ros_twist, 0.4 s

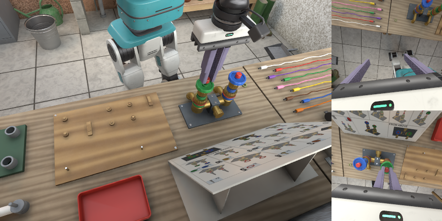R 536 -125 1034, 0 0 -100, -28 -96 0, 16. L 341 228 1179, 0 0 -100, 0 -100 0, 128. Base. Camera 771 -459 1429, -43 36 -83, 57 82 6

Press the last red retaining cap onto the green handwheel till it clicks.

right_twist: {linear: {x: 0.000, y: -0.002, z: -0.036}, angular: {x: 0.00, y: 0.00, z: 0.00}}
right_gripper: {position: 0.000}
left_twist: {linear: {x: 0.000, y: 0.000, z: 0.000}, angular: {x: 0.00, y: 0.00, z: 0.00}}
left_gripper: {position: 0.128}
cmd_vel: {linear: {x: 0.000, y: 0.000}, angular: {z: 0.000}}
